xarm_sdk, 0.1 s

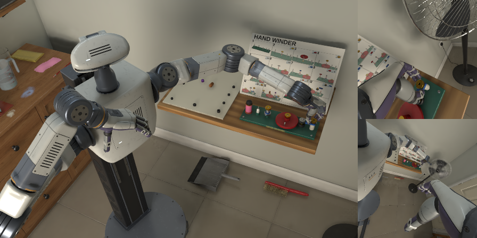R 299 -118 458, -1 0 -100, 18 98 0, 96, tips 15 -12 123, 21 106 124, 4 106 125, -13 107 122, -28 104 102. L 504 667 69, 1 0 -100, -26 -97 0, 31, tips 14 -24 124, 24 -70 126, 6 -70 126, -10 -40 66, -21 -39 59. Base. Camera 935 -439 1186, -55 46 -70, 70 71 -9
right.set_servo_cartesian([298.7, -117.9, 457.9, -179.8, -0.3, 169.4])
right.set_gripper_position(850)
right.move_thumb(15.0, -12.0, 123.1)
right.move_index(21.1, 105.6, 124.2)
right.move_middle(4.0, 106.3, 125.3)
right.move_ring(-12.5, 106.7, 121.6)
right.move_little(-28.1, 104.4, 102.2)
left.set_servo_cartesian([503.9, 667.3, 69.1, -179.7, -0.4, -14.9])
left.set_gripper_position(277)
left.move_thumb(14.4, -23.6, 124.4)
left.move_index(23.5, -69.7, 125.5)
left.move_middle(6.1, -70.0, 125.6)
left.move_ring(-9.9, -39.8, 66.0)
left.move_little(-21.4, -39.0, 59.5)
base.move(0.0, 0.0, 0.0)

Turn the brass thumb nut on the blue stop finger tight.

right.set_servo_cartesian([299.1, -117.9, 457.8, -179.8, -0.4, 169.4])
left.set_servo_cartesian([504.8, 666.9, 69.1, -180.2, -0.3, 14.1])
left.set_gripper_position(279)
left.move_thumb(14.6, -23.6, 124.4)
left.move_middle(6.1, -69.9, 125.6)
left.move_little(-20.8, -39.1, 59.0)
